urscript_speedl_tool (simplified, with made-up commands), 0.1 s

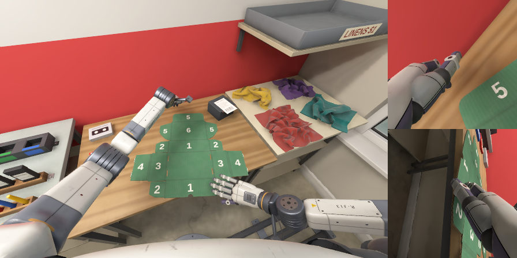R 175 639 207, 1 82 58, -99 -8 13, 30, tips 56 104 75, 27 143 97, 5 153 102, -18 145 98, -40 123 85. L -104 573 615, 1 100 7, -1 7 -100, 0, tips 65 -95 80, 23 -81 105, 5 -84 111, -13 -78 106, -32 -69 91. Base. Camera 1380, 0 76 65, 100 0 0

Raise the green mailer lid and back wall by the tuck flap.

right: speedl(in_tool([0.028, -0.006, 0.036, 0.00, 0.00, 0.00]), a=5)
right: rq_move(177)
right: set_thumb([0.000, 0.000, 0.000])
right: set_index([0.000, 0.000, 0.000])
right: set_middle([0.000, 0.000, 0.000])
right: set_ring([0.000, 0.000, 0.000])
right: set_little([0.000, 0.000, 0.000])
left: speedl(in_tool([0.023, -0.040, 0.149, 0.02, -0.01, -0.04]), a=5)
left: rq_move(255)
left: set_thumb([0.000, 0.000, 0.000])
left: set_index([0.000, 0.000, 0.000])
left: set_middle([0.000, 0.000, 0.000])
left: set_ring([0.000, 0.000, 0.000])
left: set_little([0.000, 0.000, 0.000])
set_base([0.000, 0.000, 0.00])
